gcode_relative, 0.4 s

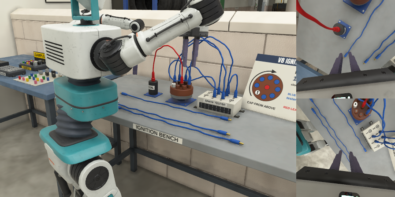R 446 -195 269, -5 0 -100, 88 -46 -5, 30. L 457 217 157, 6 20 -98, -59 -78 -19, 25. Base. Camera -406 -948 521, 60 73 -34, 77 -64 -1

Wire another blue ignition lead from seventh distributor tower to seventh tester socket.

T1 G91 G1 X19.3 Y-37.5 Z-27.2 A-14.5 B4.4 C21.3 S29.7
T2 G91 G1 X-11.3 Y13.7 Z-20.0 A7.8 B15.0 C-14.0 S24.7
